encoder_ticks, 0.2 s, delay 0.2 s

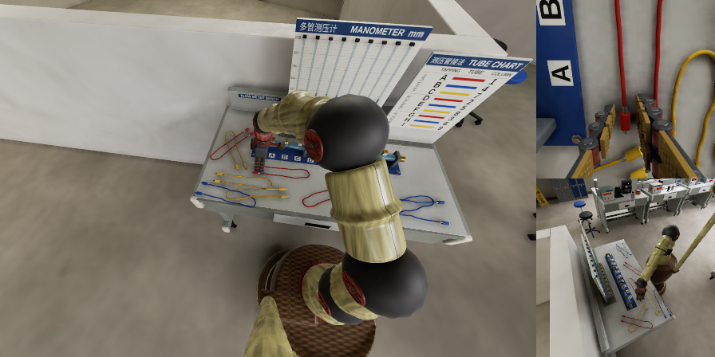R joints -27 10 35 88 8 44 -68, 528 286 23, 0 10 -99, -100 1 0, 27. Torso joints 73. Base. Camera 42 200 747, 49 5 -87, 10 -100 0
1738,2162,2445,3052,2134,2550,1280,27,73,0,0,2048

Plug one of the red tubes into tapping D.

1740,2162,2447,3053,2142,2547,1271,0,73,0,0,2048
